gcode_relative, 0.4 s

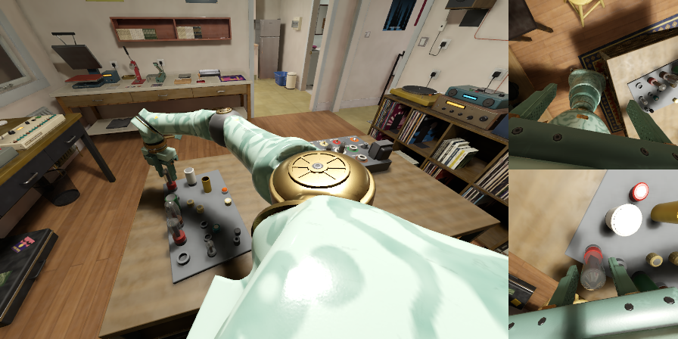R 554 -482 87, 0 0 -100, -100 8 0, 48. L 410 13 376, 0 0 -100, 0 -100 0, 110. Base. Head -72 39. Camera 75 -73 545, 24 -74 -63, -95 -31 0

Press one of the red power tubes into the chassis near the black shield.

T1 G91 G1 X0.3 Y0.2 Z-0.4 A-0.1 B-0.1 C0.0 S0.0
